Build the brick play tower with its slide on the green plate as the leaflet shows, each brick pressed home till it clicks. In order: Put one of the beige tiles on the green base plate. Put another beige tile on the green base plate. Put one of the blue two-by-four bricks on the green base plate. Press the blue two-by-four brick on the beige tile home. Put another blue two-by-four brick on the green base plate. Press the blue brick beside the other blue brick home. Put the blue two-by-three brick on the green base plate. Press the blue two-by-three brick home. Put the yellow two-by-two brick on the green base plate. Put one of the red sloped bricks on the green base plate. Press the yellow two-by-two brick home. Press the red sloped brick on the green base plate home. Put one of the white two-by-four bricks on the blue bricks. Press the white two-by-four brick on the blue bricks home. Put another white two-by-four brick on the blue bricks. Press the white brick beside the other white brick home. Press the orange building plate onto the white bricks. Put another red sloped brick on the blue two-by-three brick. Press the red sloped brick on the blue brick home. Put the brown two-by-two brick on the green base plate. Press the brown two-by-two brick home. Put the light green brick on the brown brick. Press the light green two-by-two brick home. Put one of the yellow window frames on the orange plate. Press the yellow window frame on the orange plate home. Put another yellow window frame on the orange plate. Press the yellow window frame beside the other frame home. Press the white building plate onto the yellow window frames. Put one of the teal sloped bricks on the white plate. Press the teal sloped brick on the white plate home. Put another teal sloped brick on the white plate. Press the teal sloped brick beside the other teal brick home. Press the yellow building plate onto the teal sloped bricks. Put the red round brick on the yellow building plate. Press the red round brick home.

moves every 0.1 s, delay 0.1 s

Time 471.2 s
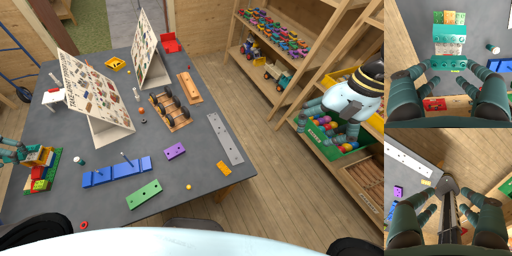C556 R577584307495600494581500441046t519469631i519531631m481531631r481469631e626544251 L343627306502600491598500520058t518538631i519464631m481480629r481521629e373548244 E504556

Lt500492500i500512499m500496501r500504501
Lt500494500i500509499m500494501r500506501
Lt500495500i500508499m500493501r500507501
Li500507500m500494501r500506501
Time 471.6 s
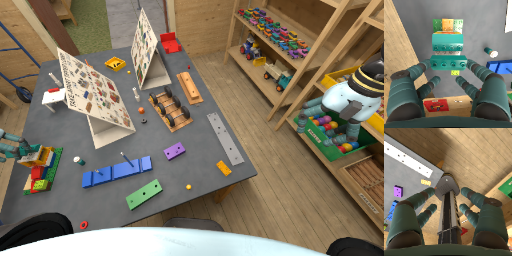C556 R577584307495600494581500441046t519469631i519531631m481531631r481469631e626544251 L343627307502600492598500519059t518539631i519463631m481475630r481526630e373549246 E504556

L501500499t500496500i500506500m500495501r500506501
L500502499500500501500i500505500m500496501
L499504499499500501500t500497500
L499508499t500496500i500508499m500500501r500499500
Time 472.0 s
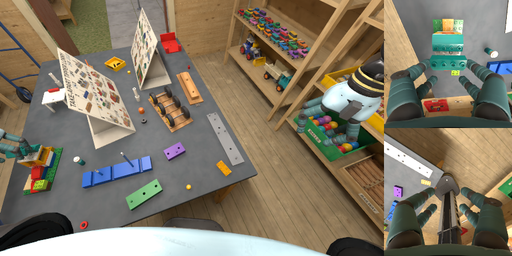C556 R577584307495600494581500441046t519469631i519531631m481531631r481469631e626544251 L343628307501600491598501519060t518538631i519462631m481470631r481531631e373549246 E504556

L500511500t500494500i500511499m500503500r500497500
L500514500499500500500t500492500i500512499m500506499r500495499
L500514499m500504499
L500512499t500494499i500509499m500501499r500499499
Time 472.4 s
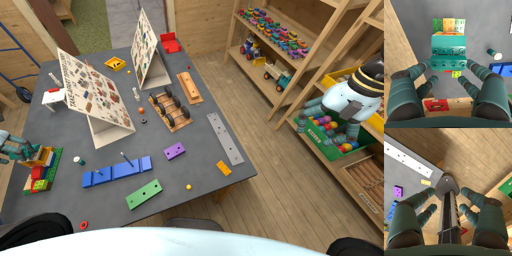C556 R577584307495600494581500441046t519469631i519531631m481531631r481469631e626544251 L343633308501599490598501519059t518538631i519463631m481474630r481527630e373551248 E504556

L500508499t500495499i500508499m500498500r500502500
L501504499t500496500i500507500m500496501r500504501
Lt500497500i500506500
Lm500497500r500503500
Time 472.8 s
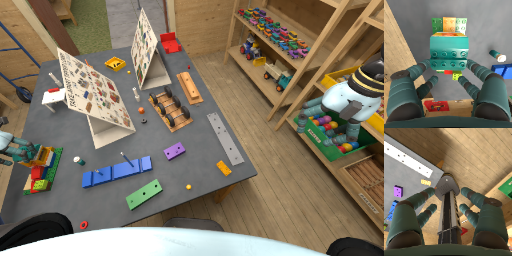C556 R577584307495600494581500441046t519469631i519531631m481531631r481469631e626544251 L343635308501599490598501519060t518538631i519462631m481471631r481530631e373551249 E504556

Lr500502500
Lt500495500i500508499m500500499r500499500
Lt500493500i500511499m500504500r500496500
Lt500491499i500514498m500507499r500493499
Lt500492499i500513498m500506499
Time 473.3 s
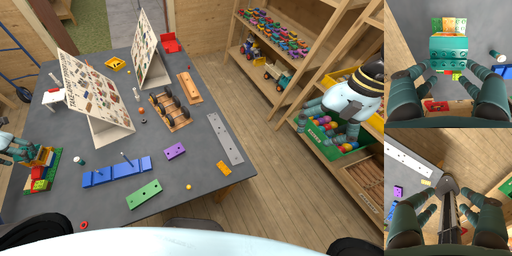C556 R577584307495600494581500441046t519469631i519531631m481531631r481469631e626544251 L343635308501599490598501519059t518538631i519463631m481473630r481528631e373551249 E504556

Lt500494500i500511499m500502500r500499500
L501500499t500495499i500509499m500498500r500502500
L501501499t500496500i500508500m500496501r500504501
L501502499i500507500m500495501r500505501
L500502499t500496500i500506500
